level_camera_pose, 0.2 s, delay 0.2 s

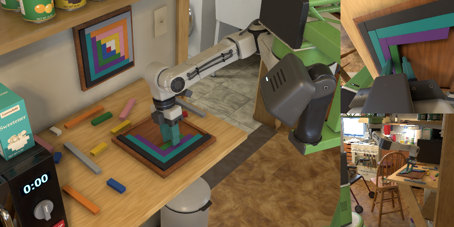R 3 894 1060, 15 98 -14, -70 21 68, 30. Base. Camera 1921, 0 60 80, 100 0 0
R501723515515598486430521568030 B500500500

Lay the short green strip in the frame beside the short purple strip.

R495716518513598487430518569030
